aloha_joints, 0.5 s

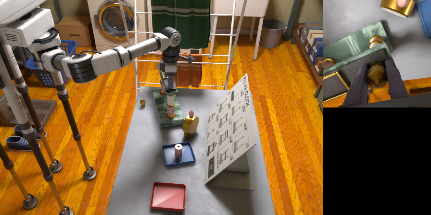R joints 38 107 -89 92 -74 91 39, 774 86 234, 0 0 -100, 26 -96 0, 27. Torso joints 658. Camera 1057 -924 1005, -23 72 -66, 96 29 -2
[0.663, 1.863, -1.550, 1.598, -1.283, 1.583, 0.672, 0.25, 0.658]

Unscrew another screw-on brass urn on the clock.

[0.659, 1.797, -1.488, 1.595, -1.346, 1.650, -0.335, 0.00, 0.658]
